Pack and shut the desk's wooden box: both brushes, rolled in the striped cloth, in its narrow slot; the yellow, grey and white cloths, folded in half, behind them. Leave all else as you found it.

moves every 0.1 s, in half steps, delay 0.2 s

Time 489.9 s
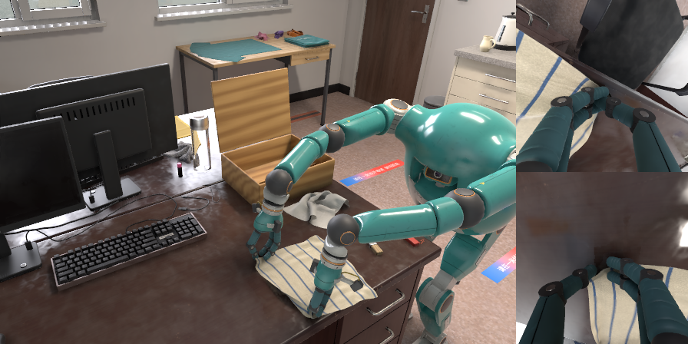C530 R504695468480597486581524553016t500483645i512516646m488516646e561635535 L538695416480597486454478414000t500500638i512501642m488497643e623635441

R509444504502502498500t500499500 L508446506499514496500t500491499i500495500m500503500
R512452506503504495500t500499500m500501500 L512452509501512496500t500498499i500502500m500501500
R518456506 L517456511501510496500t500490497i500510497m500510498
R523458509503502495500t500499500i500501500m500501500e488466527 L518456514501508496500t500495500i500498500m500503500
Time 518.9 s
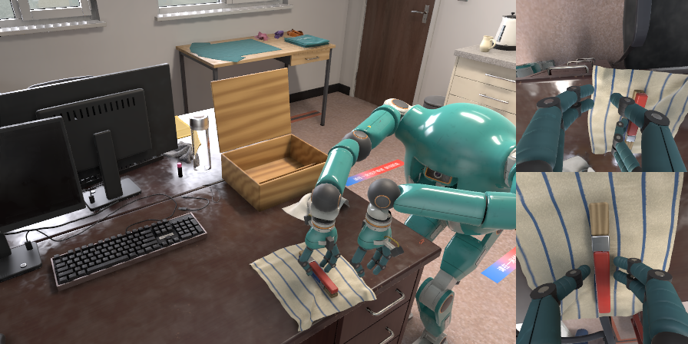C530 R544692452500600500591500542033t500474645i512525647m488525647e578633519 L575682439500600500411500455023t500521645i512481647m488481647e647622419

R499476525500496500500t500504499i500496499m500497499 L498504502
R503482538500494500500t500502500i500498500m500497500e438466561 L498504500
R502486553500494498500t500503499i500497499 L496506501
R506488560500494498500t500501500i500499500m500498500 L497506503
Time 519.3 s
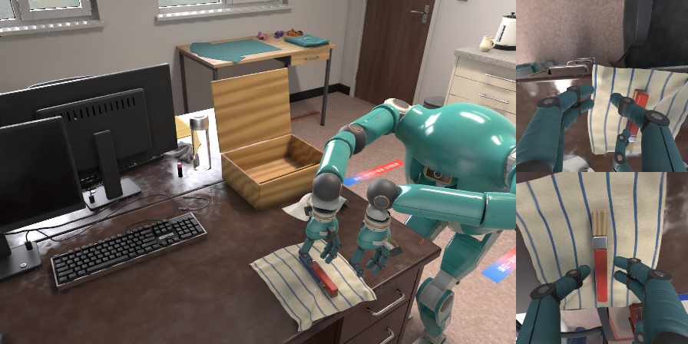C530 R544686454500600500590501544032t500475645i512524647m488525646e572629524 L575683439500600500411500455023t500521645i512481647m488481647e646622419

R508492562500494500500t500502500i500498500 L498506502
R509496557500494500500m500498500 L500504500
R510500553502494498500t500502500i500498500m500498500 L500506500
R511504549502494498500 L498508502
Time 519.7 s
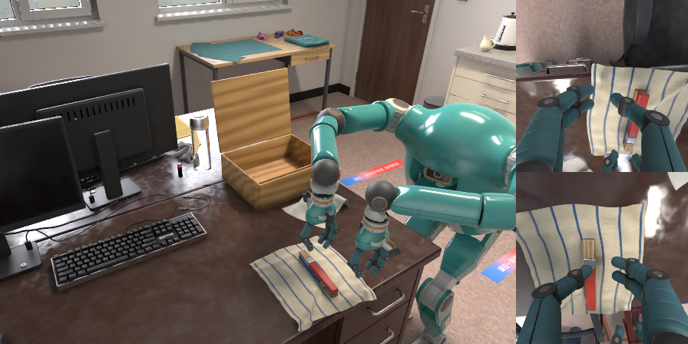C530 R545683467499600499588501548027t500478645i512521646m488522646e559622540 L574684439500600500411500455023t500521645i512481647m488481647e646623419

R511508547502494498500t500502500i500498500 L497508503
R513512546500494500500i500499500m500499500e484490545 L498506502i500501500m500501500
R511512541500494500500t500502500i500498500m500498500 L498506502t500499500
R510512535t500500501i500500501m500499500 L498506502
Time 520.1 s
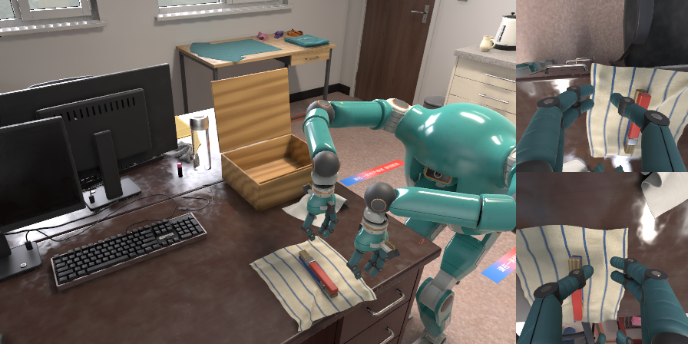C530 R547684478500600500585500552023t500480645i512519646m488520646e553621552 L574686440500600500411500455023t500521645i512481647m488481647e645623419

R508512525502496498500t500503499i500497499m500498499 L498506502
R506508517t500499500i500501500m500500501
Ri500501500 Lm500499500
R500502502t500498501m500501501 L500500500
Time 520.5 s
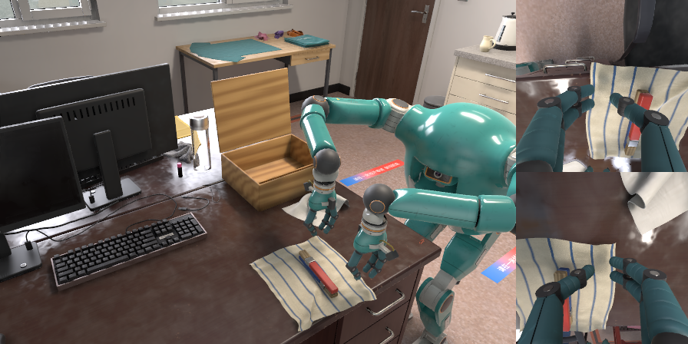C530 R549687486500600500584500555020t500481645i512518647m488519646e551620559 L573687440500600500411500455021t500520645i512481647m488482647e645624420

hold
hold
R500504500 L500504500
R500508500 L500508500
R500514500 L500516500
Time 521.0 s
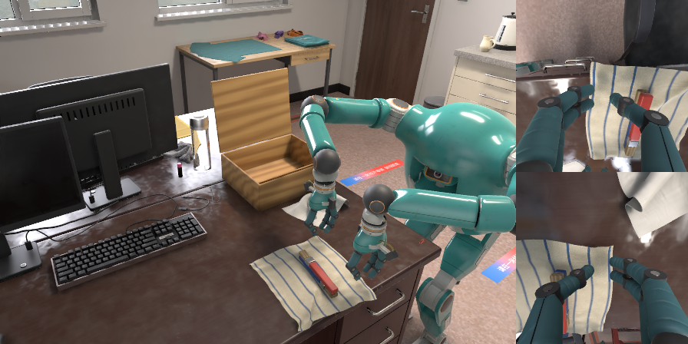C530 R550687487501600500583500555022t500480646i512519647m488519647e550621560 L573687440500600500411500455022t500520645i512482647m488481647e645624420

R500520500 L500520500
R500522500 L500522500
R500520500 L500522500
R500520500 L500524500
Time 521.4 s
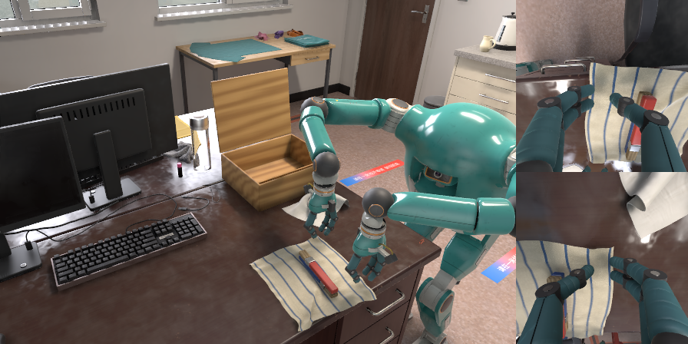C530 R550690487501600500583499555022t500480646i512519647m488519647e550622560 L573690440500600500411500455022t500520645i512482647m488481647e645625419

R500522500 L500522500
R498516500 L500516500
R498510500 L500512500
hold
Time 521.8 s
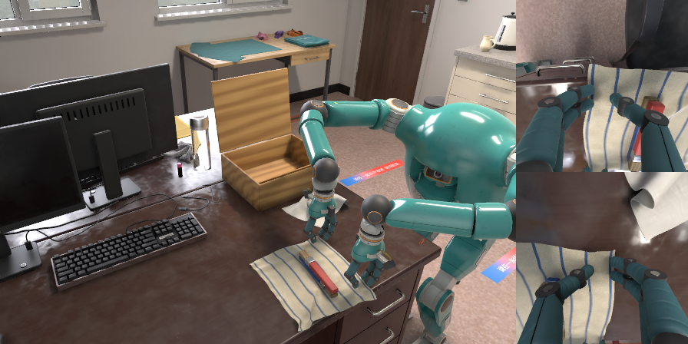C530 R550695487501600500583499555022t500480646i512519647m488519647e550625560 L573695440500600500411500455022t500520645i512482647m488481647e644628419

hold
hold
R502502500 L500502500
R502504500 L500504500
R500506500 L500506500
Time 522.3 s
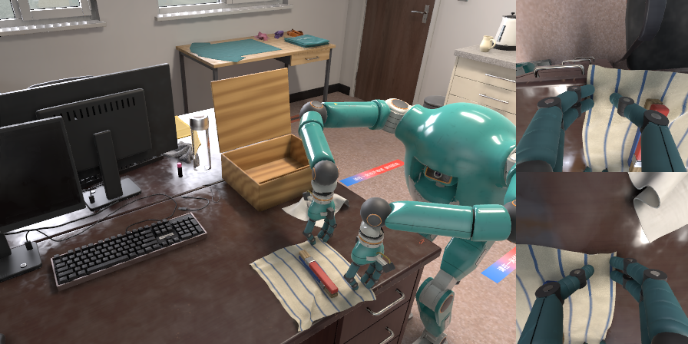C530 R550696487500600500583500555022t500480646i512519647m488519647e550626560 L573697440500600500411500455022t500520645i512482647m488481647e644629419

R500508500 L500506500
R500508500 L500506500
R500510500 L500508498
L500508498i500499500
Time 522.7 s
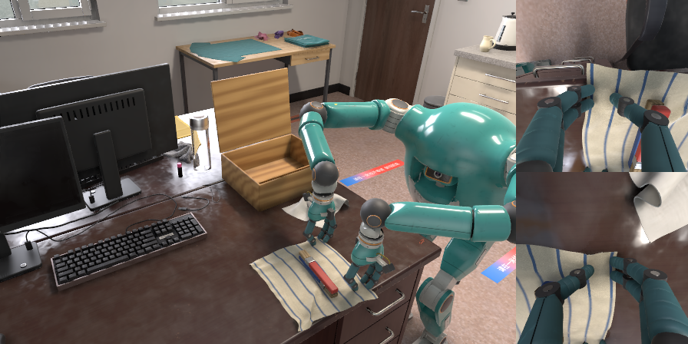C530 R550697487500600500583500555022t500480646i512519647m488519647e550626560 L573698440500600500411500455021t500520645i512482647m488481647e644629419

R500508500
hold
hold
Li500499501
Lm500500501
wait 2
Rt500505500i500495500m500495500 Lt500496500i500504500m500505500
hold
Rt500505500i500495500m500495500 Lt500496500i500504500m500505500
Rt500505500i500495500m500495500 Lt500496500i500504500m500504500
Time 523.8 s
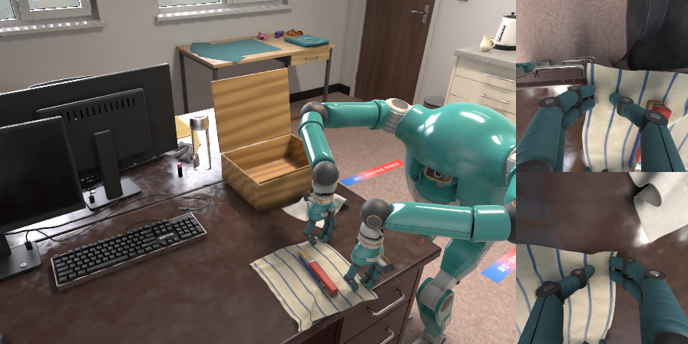C530 R550697487500600500583500555018t500482646i512517647m488517647e550626560 L573698440500600500411500455018t500518645i512483646m488484646e644629419

Rt500505500i500495500m500495500 Lt500496500m500504500
Rt500505500m500495500 Lt500496500i500504500m500504500
Rt500505500i500495500m500495500 Lt500496501i500503501m500504501
Rt500504500i500496500m500496500 Lt500496501i500503501m500504501
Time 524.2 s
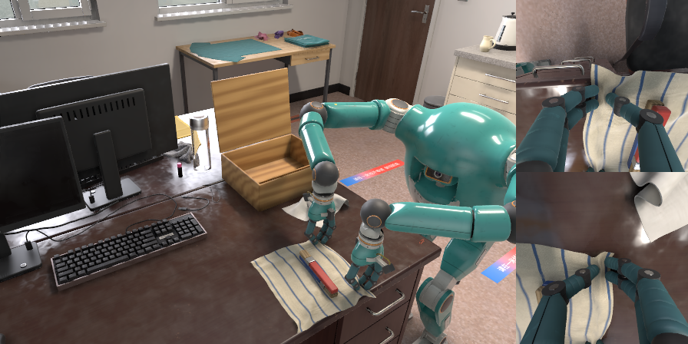C530 R550697487500600500583500555006t500488645i512511646m488511646e550626560 L573698440500600500411500455008t500513645i512488646m488489646e644629419

Rt500504500i500496500m500496500 Lt500496500i500504500m500504500
Rt500504500i500495500m500496500 Lt500495500i500505500m500505500
Rt500505500m500495500 Lt500495500i500505500m500505500
Rt500499500i500495500m500495500 Lt500499500i500505500m500505500
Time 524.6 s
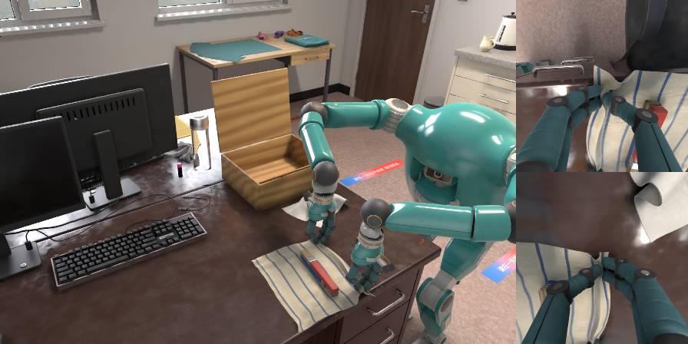C530 R550697487500600500583500555000t500492645i512508647m488507647e550626560 L573698440500600500411500455000t500509646i512492646m488493647e644629419

Rt500502499i500498499m500496499 Li500505500m500502499
R498510500t500509496i500493497m500494497 Lt500497499i500501500m500503499
R498510500500500500500t500515493i500490495m500491495 Lt500490496i500505497m500507497
R498508500t500519491i500486494m500487494 Lt500485493i500509495m500511495
Rm500487494 L502508500t500481490i500512493m500514493
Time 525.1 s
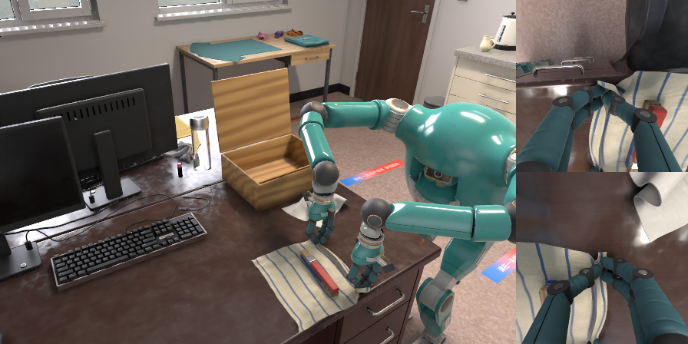C530 R550697487500600500583500555000t500492646i512506647m488504647e550626560 L573698440500600500411500455000t500509646i512496647m488494647e644629419

L502506500i500512494
Ri500487494
L500508498t500483492
hold
Lt500484492
L502508500
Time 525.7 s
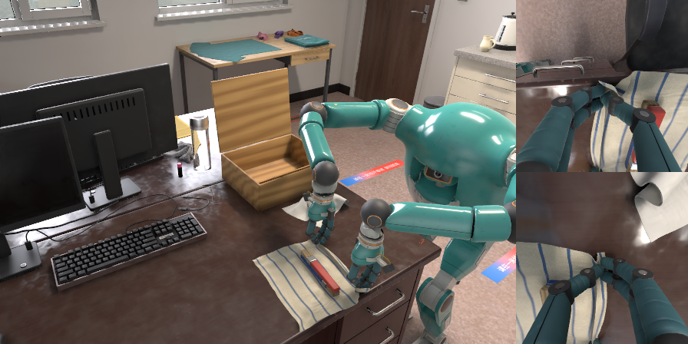C530 R550697487500600499583500555000t500494646i512506647m488504647e550626560 L573698440500600500411500455000t500506645i512496646m488495646e644629419

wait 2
R500506502 L502504500
R501502504 L504500501
R503500505502500500500 L507498503
R506498507 L510496506
R510498510 L512496508500498500500
R511500512 L514498509500496500500
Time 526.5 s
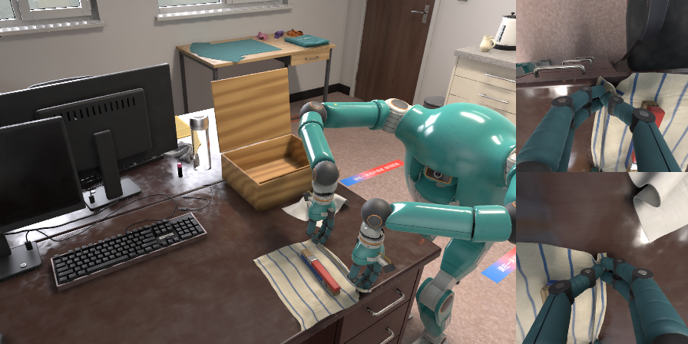C530 R550697487500600500583500555000t500494645i512505647m488504647e550626560 L574698441500600500411500455000t500506645i512496646m488495647e645629419

R513500511 L517500512
R515500511 L522500514500498500500
R517500512 L523500513500496500500
R518500514 L524500515
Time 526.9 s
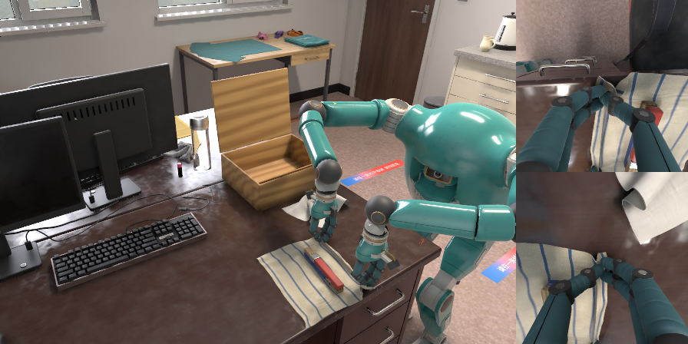C530 R553697489500600500583500555000t500494645i512505647m488504647e549625562 L577697443500600500411500454000t500506645i512496646m488495647e647628418

R518502514 L522502516500498498500
R520502514 L522502516500496498500
R519500512 L524500515
R517500512 L524500515502498500500
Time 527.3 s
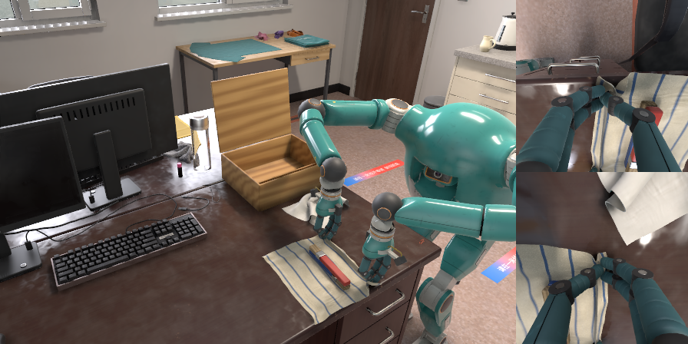C530 R557697492500600500583500555000t500494645i512505647m488504647e549625564 L582697446500600500412500452000t500506645i512496646m488495647e649628416

R517500512 L522500516502498500500
R517500512 L522500516500496500500
R515500513 L520500514
R517500512 L520500514500498500500
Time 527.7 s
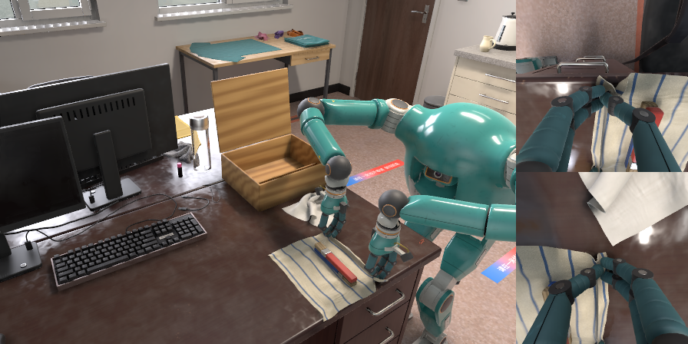C530 R561697495500600500583500555000t500494645i512505647m488504647e548625566 L587697450500600500414500450000t500506645i512496646m488495647e652627415

R517500512 L520500514
R515500511e499490506 L520500514500496498500
R515500511 L520500516
R517500512 L522500516500498500500
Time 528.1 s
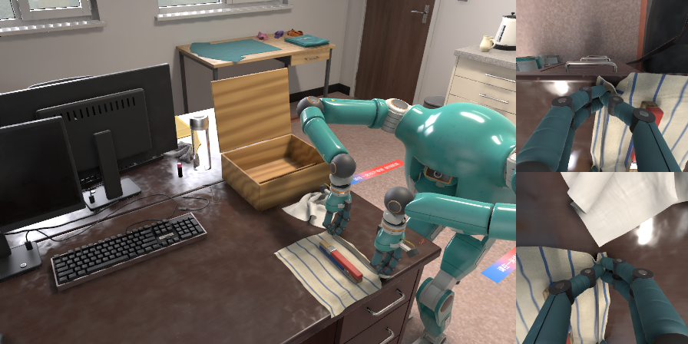C530 R564697498500600500583500555000t500494645i512505647m488504647e548624568 L592697453500600500414500448000t500506645i512496646m488495647e654627414

R517500512 L520500514500498500500
R517500511 L520500514502496500500e509492496
R514500509 L517500512
R512500509 L515500511500498500500
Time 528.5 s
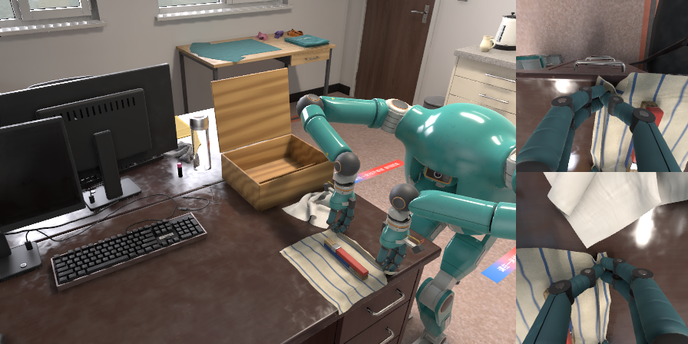C530 R568697500500600500583500555000t500494645i512505647m488504647e548623570 L596697456500600499416500446000t500506645i512496646m488495647e655627413

R508500506 L512502509
R505500505 L508502506
hold
L502500500
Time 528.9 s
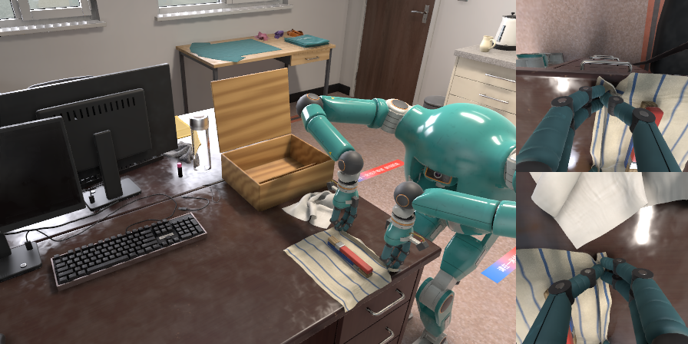C530 R571697502500600500583500555000t500494645i512505647m488504647e548623571 L599697459500600500417500445000t500506645i512496646m488495647e656625413

hold
hold
hold
Re506476492 L500500500
Re510454491
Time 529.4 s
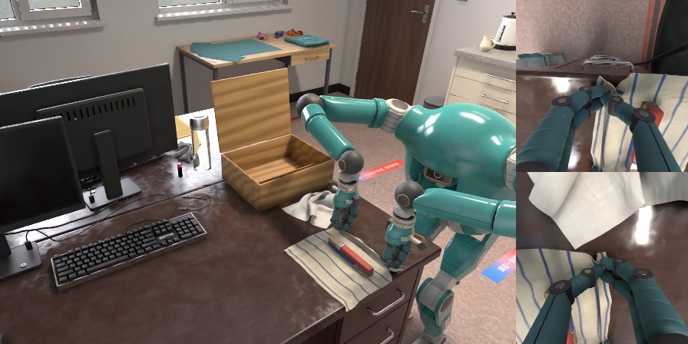C530 R571697503500600500583500555000t500494645i512505647m488504647e548623571 L600697459500600500417500445000t500506645i512496646m488495647e657625413

Re513452487
Re514454489
Re516454488
R498500502500500502500e518454488
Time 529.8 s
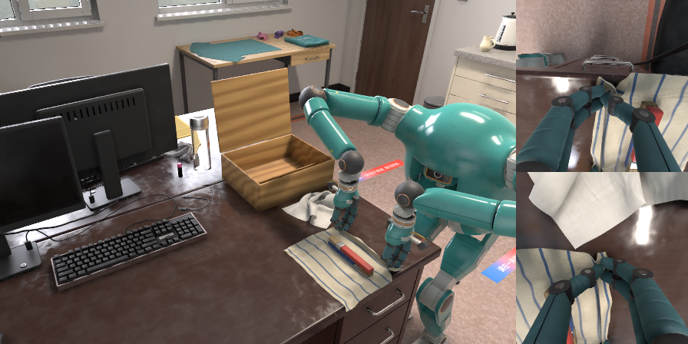C530 R571697502500600500583499555000t500494645i512505647m488504647e549615569 L600697459500600500417500445000t500506645i512496646m488495647e657625413

R498498500e514468489 L500498500
R498496498502500498500e505486497 L498494498502500498500
R495492497 L495492497
R493488495503500495500 L493490495503500497500
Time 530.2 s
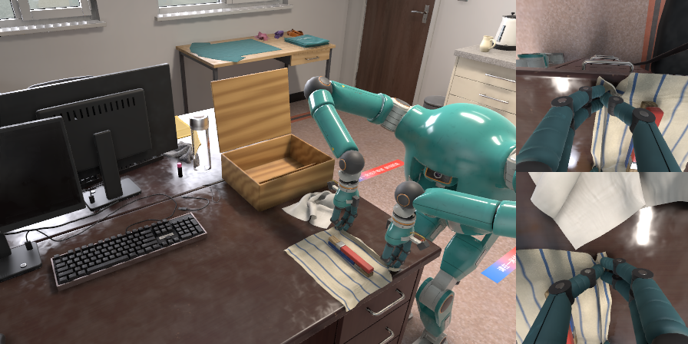C530 R571696502500600501583500555000t500494645i512505647m488504647e553606566 L600697459501600500417501445000t500506645i512496646m488495647e657625413

R492486494503500495500 L490486494503500495500
R490484494503500495500 L490484492503500493500
R490484492505500495500 L488484492505500493500
R488486492505500493500 L486486493505500495500
